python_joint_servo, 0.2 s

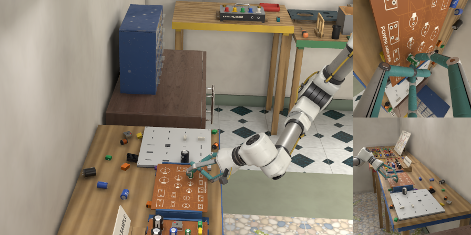R joints 17 29 -59 93 -21 -89 107, 564 -287 42, 55 -56 -61, 39 -48 79, 28, tips 0 34 176, 12 6 199, -11 8 199. Torso joints 523. Base. Camera 886 1218 1033, -15 -88 -45, -99 16 2
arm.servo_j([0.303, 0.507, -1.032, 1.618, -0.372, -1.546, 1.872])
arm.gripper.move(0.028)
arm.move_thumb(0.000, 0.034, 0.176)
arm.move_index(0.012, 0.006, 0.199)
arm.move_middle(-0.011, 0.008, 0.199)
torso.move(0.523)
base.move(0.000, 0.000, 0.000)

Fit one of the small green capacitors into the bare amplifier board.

arm.servo_j([0.305, 0.513, -1.026, 1.632, -0.364, -1.552, 1.861])
arm.gripper.move(0.012)
arm.move_index(-0.002, 0.002, 0.195)
arm.move_middle(0.002, 0.003, 0.194)
